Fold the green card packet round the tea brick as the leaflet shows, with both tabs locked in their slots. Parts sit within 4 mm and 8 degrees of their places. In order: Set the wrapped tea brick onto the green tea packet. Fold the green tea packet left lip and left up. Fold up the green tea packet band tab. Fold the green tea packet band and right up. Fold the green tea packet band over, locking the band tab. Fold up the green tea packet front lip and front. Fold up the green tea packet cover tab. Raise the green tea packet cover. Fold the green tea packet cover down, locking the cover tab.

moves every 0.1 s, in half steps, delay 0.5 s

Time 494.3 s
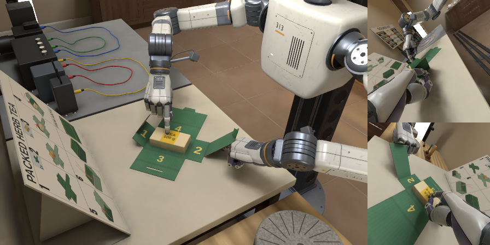C538 R488655449500600499496499400000t533578594i528611621m505540564r490537559l478538555e487620554 L539663406483597516572524434000t533421595i528390621m506460564r490462559l478463554e642626362

Ri500495502 L487502502i500499499
Ri500495502
Ri500495502 Li499495498
Ri500495502 Li499494498
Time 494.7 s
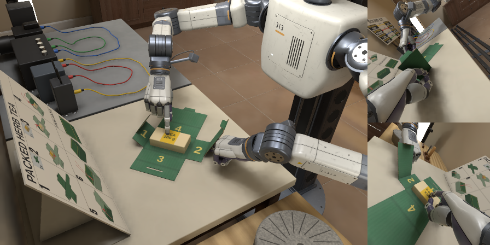C538 R488656449500600496496496400000t533578594i529613620m505540564r490537559l478538555e488621556 L532664409489599510573515434000t533421595i529390621m506460564r490462559l478463554e630632362

Ri500494502 Li498493498
Li498492498
L497500497
Ri501494503 L497496497i498492497
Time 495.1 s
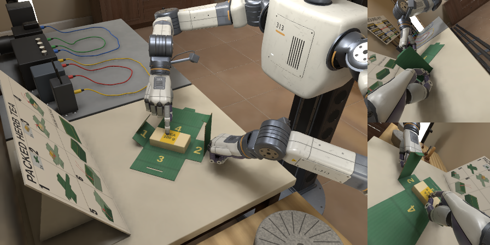C538 R488656449500600496496496400000t533578594i529612621m505540564r490537559l478538555e488621556 L530664410489599510573515433000t533421595i530395622m506460564r490462559l478463554e627632362

L496490499i497492497
Ri501493503 L494484498i497492497
Ri500494502 L492478500i497491496
L489474501i498491496
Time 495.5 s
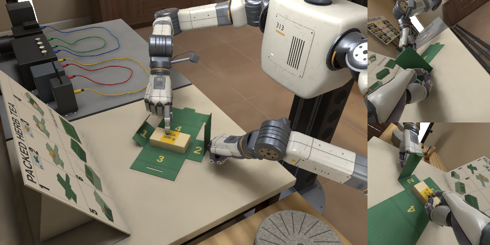C538 R488656448500600496496496400000t533578594i529611621m505540564r490537559l478538555e488621556 L530664410489599510573515433000t533421595i530394623m506460564r490462559l478463554e627632362

L487474502
Ri500493502 L482476503i498492497
L478478504
L477480506
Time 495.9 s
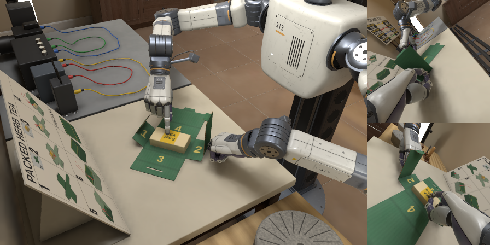C538 R488656449500600495496496400000t533578594i529611621m505540564r490537559l478538555e488621556 L530662409490599510573514433000t533421595i529393622m506460564r490462559l478463554e627632362

Ri500492503 L475484507i500499499
L478492504i501499500
L489504495505500506500i501501500
R500514500i500491503 L505518485508500509500i502502501
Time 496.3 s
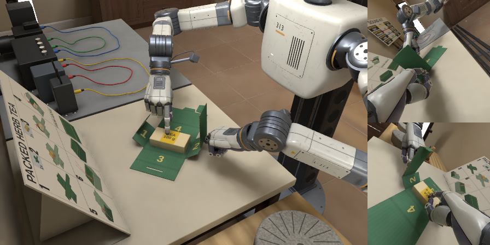C538 R488656448500600496496496400000t533578594i529611621m505540564r490537559l478538555e488621556 L529657410489599510573514433000t533421595i527386620m506460564r490462559l478463554e625631362

R501500496 L520530481511500512500i501504501
R500484492i499491503e491478481 L528532481509498511500
R500470494 L532532484508498509500i499504502
R492456498504496501500 L528524490
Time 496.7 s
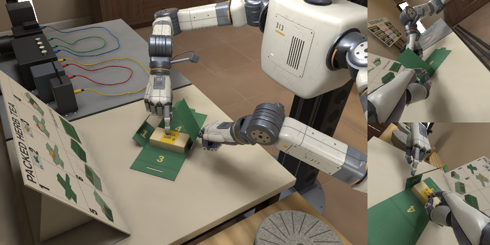C538 R488656448500600495496495400000t533578594i529611621m505540564r490537559l478538555e488621556 L524654411489599509573514433000t533421595i527385619m506460564r490462559l478463554e619631362

R474444505500484500500i500504499 L516512494i499502501
R447444511496472499500i500506498
R415458519494464498500i500506498 Li500501500
R395480523494460498500 L500502500
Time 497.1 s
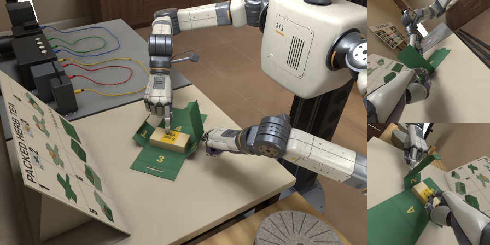C538 R488655448500600498496498400000t533578594i529606623m505540564r490537559l478538555e487620554 L527658409483597515572523434000t533421595i530387620m506460564r490462559l478463554e627632362

R384500524494458498500i500502499
R389522521494458498500
R409552513492458498500 L500500500502500501500
R434574505492462500500
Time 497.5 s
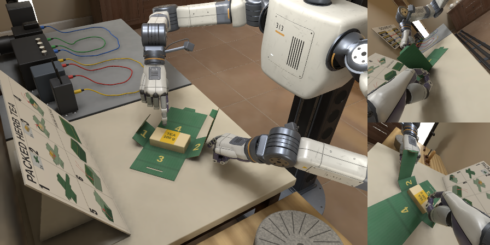C538 R484645448500600498504498400000t533578594i529606623m505540564r490537559l478538555e486616553 L530661408481597517572526435000t533421595i529390621m506460564r490462559l478463554e633632362

R456580501494466500500
R471562498496474501500
R486536498
R494514498
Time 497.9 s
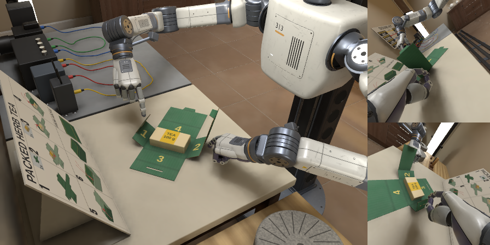C538 R464644452503600495530494405000t533578594i529610621m505540564r490537559l478538555e486616548 L531661408481597517572525435000t533421595i529390621m506460564r490462559l478463554e633632362

hold
hold
R514500496 L489502503
R526498491 L477504508
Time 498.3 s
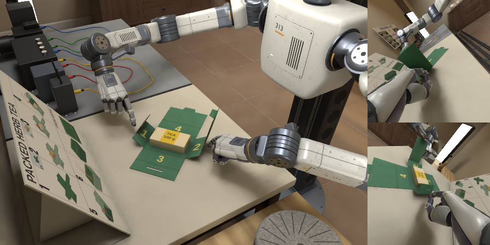C538 R454657453506599491550489414000t533578594i529610621m505540564r490537559l478538555e486621538 L530661408481597517572526435000t533421595i529390621m506460564r490462559l478463554e634632362

R537490488e499498516 L472498510
R535484487 L474488509
R533482489 L477482508
R528486490 L477484508
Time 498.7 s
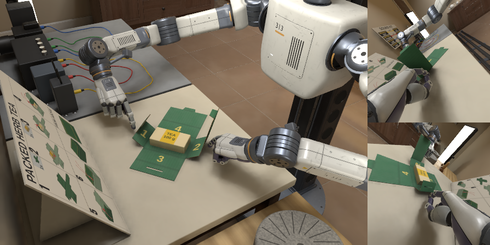C538 R453659453506599491552489415000t533578594i529610621m505540564r490537559l478538555e486622537 L530661408481597518572526435000t533421595i529390621m506460564r490462559l478463554e634632362

R524492490 L477486508
R521496492 L477488508i499499500
R519500493i501501500 L481490507
R514500494 L486490506
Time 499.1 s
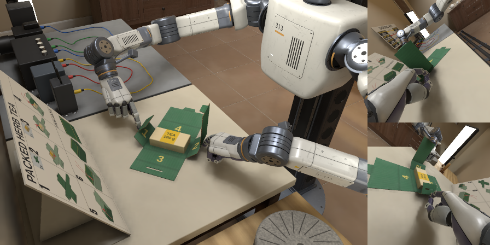C538 R459657451505599491552490415000t533578594i528610621m505540564r490537559l478538555e486622539 L526660409481597518572526435000t533421595i529391621m506460564r490462559l478463554e629634363

L491488503
R502500499 L495486503i500498499
R498500501 L495484503
R495500503 L493484502
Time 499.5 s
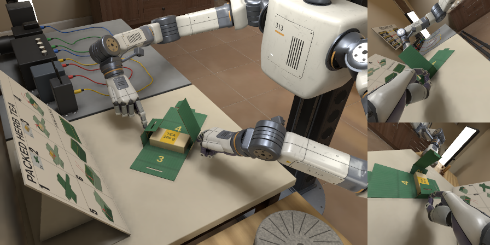C538 R463655449505599491552490415000t533578594i528609621m505540564r490537559l478538555e486622540 L522658410481597518572526435000t533421595i529391622m506460564r490462559l478463554e623634363

R495500503 L486490504503500505500
Ri501502500 L484498504508500509500i500499500
L482504505511500512500
Ri501502499 L481506507511500512500
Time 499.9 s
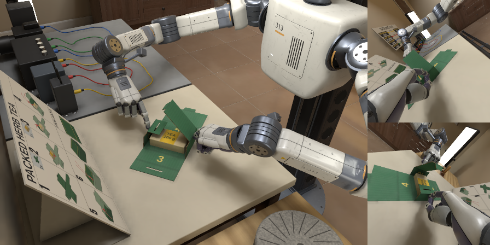C538 R465655448505599491552490415000t533578594i529609622m505540564r490537559l478538555e486622541 L520655411481597518572526435000t533421595i528391622m506460564r490462559l478463554e621635363

Ri500499500 L481508509511500512500
L483510508509500511500
Ri501502499 L488510505508500509500
L491508503504500507500
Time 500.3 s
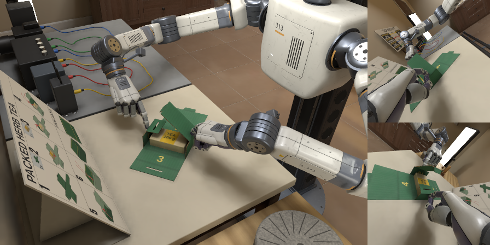C538 R464655449506599491552489415000t533578594i529610622m505540564r490537559l478538555e486622541 L518653412478596519571529436000t533421595i529389621m506460564r490462559l478463554e619635363

Ri501503498 L495506503i500501500
hold
hold
R500500500i500501499
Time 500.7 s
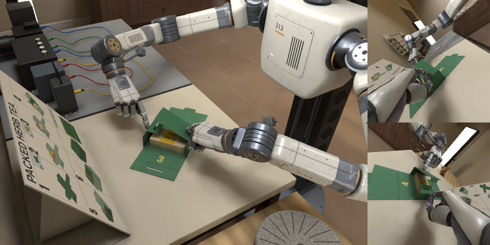C538 R464655449505599491552489415000t533578594i529609622m505540564r490537559l478538555e486622541 L514654414472592526568539438000t533421595i529389621m506460564r490462559l478463554e619639365

Ri500501500
Ri499500500 L501500498
L503502497
L507502496
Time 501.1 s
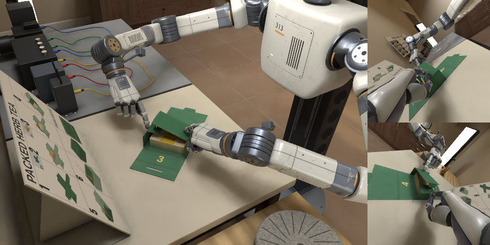C538 R464655449505599491552489415000t533578594i529610621m505540564r490537559l478538555e486622541 L513656414468591528567542439000t533421595i529390621m506460564r490462559l478463554e619640366

L510504495i500501501
Ri500500501
L503504497i500502501
Ri501500500
L498504501i500501500
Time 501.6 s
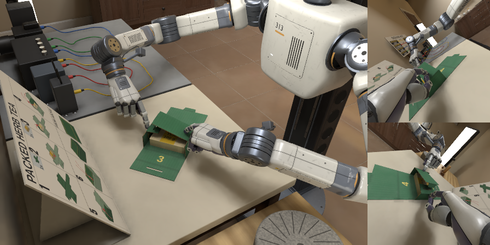C538 R464655449506599491552489415000t533578594i528610621m505540564r490537559l478538555e486622541 L513656414468591528567542439000t533421595i529390621m506460564r490462559l478463554e620640366

Li500501500
Ri501501500 L495502503i500502500
R501500498 L496500501
R502500499 L495500503i499502501
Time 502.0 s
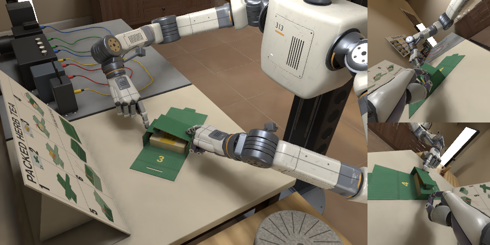C538 R464655449506599491552489415000t533578594i528610622m505540564r490537559l478538555e486622541 L514656413468591528567542439000t533421595i529389621m506460564r490462559l478463554e621640366

L496500501i499502501e497496497
Ri500502499 Le497496497
Li499501500
L500502500
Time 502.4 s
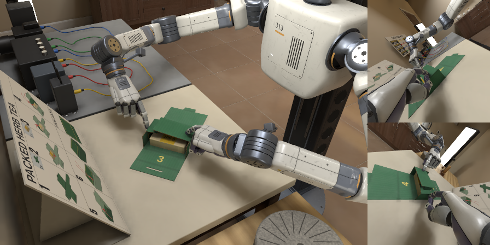C538 R464655449506599491552489415000t533578594i529609621m505540564r490537559l478538555e486622541 L514656414468591528567542439000t533421595i529390621m506460564r490462559l478463554e621641366

Li499500500
hold
Li500501501
Li500501501
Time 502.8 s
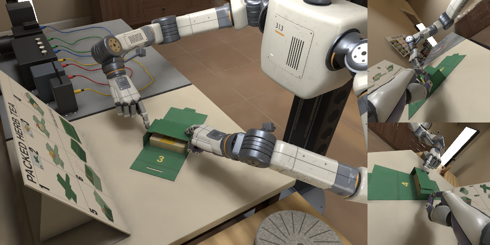C538 R465655449505599491552489415000t533578594i529609622m505540564r490537559l478538555e486622541 L513656414468591528567542439000t533421595i529391622m506460564r490462559l478463554e620640366

L498500501i500500501
hold
L498502501
Li500502500
L498504499
L498506499i500501500
hold
